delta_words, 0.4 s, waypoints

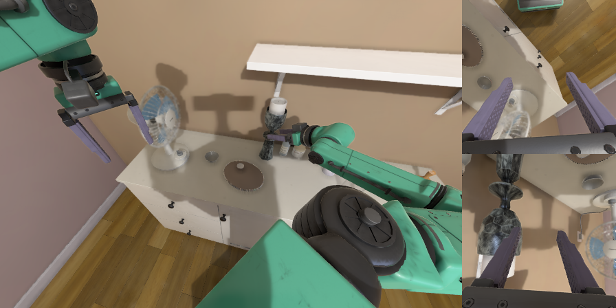R 182 395 481, -44 53 72, -86 -2 -51, 54. L -230 239 246, 0 100 0, -76 0 -65, 80. Camera 1475, 0 73 69, 100 0 0

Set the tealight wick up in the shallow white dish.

R left 100 down 105 near 6 tipnear 15 cw 5 tipright 8 L left 1 away 1 tipaway 0
